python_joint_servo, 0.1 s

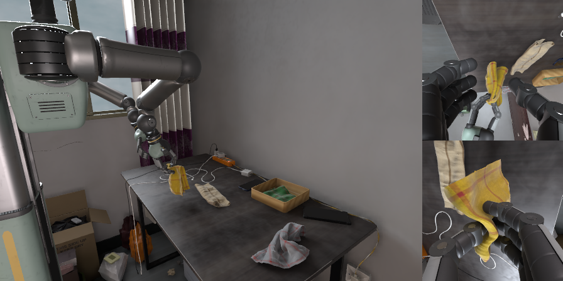R joints 89 -6 -115 108 -72 -28 16, 405 73 899, 34 5 -94, -93 -13 -35, 0, tips 0 -12 146, 23 -2 145, 0 6 149, -23 -1 145. L joints 88 90 -121 119 -35 14 -62, 379 305 922, 17 -60 -78, 98 10 14, 40, tips 0 30 145, 23 -28 146, 0 -28 147, -23 -27 147. Torso joints 816. Base. Camera 147 -872 1255, 43 87 -23, 89 -45 -4
right.servo_j([1.555, -0.100, -2.011, 1.884, -1.251, -0.493, 0.277])
right.gripper.move(0.000)
right.move_thumb(0.000, -0.012, 0.146)
right.move_index(0.023, -0.002, 0.145)
right.move_middle(0.000, 0.006, 0.149)
right.move_ring(-0.023, -0.001, 0.145)
left.servo_j([1.541, 1.579, -2.112, 2.084, -0.618, 0.252, -1.087])
left.gripper.move(0.040)
left.move_thumb(0.000, 0.030, 0.145)
left.move_index(0.023, -0.028, 0.146)
left.move_middle(0.000, -0.028, 0.147)
left.move_ring(-0.023, -0.027, 0.147)
torso.move(0.816)
base.move(0.000, 0.000, 0.000)

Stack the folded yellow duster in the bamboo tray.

right.servo_j([1.566, -0.075, -2.006, 1.880, -1.237, -0.483, 0.238])
right.move_thumb(0.000, -0.002, 0.142)
right.move_index(0.023, -0.004, 0.145)
right.move_middle(0.000, -0.004, 0.145)
right.move_ring(-0.023, -0.002, 0.145)
left.move_thumb(0.000, 0.029, 0.145)
left.move_middle(0.000, -0.028, 0.146)
left.move_ring(-0.023, -0.028, 0.147)
